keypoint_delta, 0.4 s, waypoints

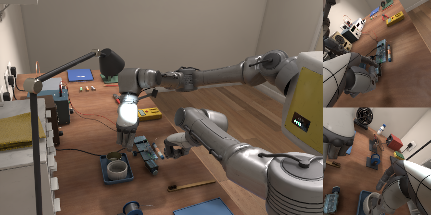R -70 541 772, 0 100 0, -3 0 -100, 9, tips 17 33 122, 18 69 124, 7 47 80, -11 44 71. L 93 572 738, 0 100 0, 72 0 -69, 0, tips 27 -85 102, 31 -118 131, 6 -43 69, -11 -40 63. Camera 652, 3 44 90, 100 -7 0

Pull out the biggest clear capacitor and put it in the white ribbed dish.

done
